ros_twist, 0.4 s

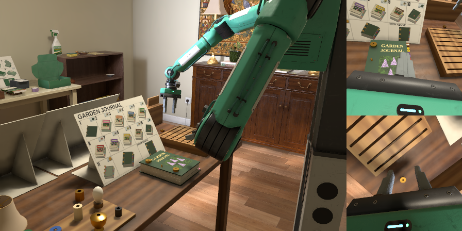R 603 -445 146, -2 26 -97, 68 71 18, 46. L 393 -38 163, 81 -39 -43, -44 -90 -1, 0. Base. Camera 131 1123 612, 26 -92 -29, -96 -28 3

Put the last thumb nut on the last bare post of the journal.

right_twist: {linear: {x: 0.084, y: -0.087, z: -0.037}, angular: {x: -0.46, y: -0.17, z: 0.48}}
right_gripper: {position: 0.046}
left_twist: {linear: {x: 0.000, y: 0.000, z: 0.000}, angular: {x: 0.00, y: 0.00, z: 0.00}}
left_gripper: {position: 0.000}
cmd_vel: {linear: {x: 0.000, y: 0.000}, angular: {z: 0.000}}
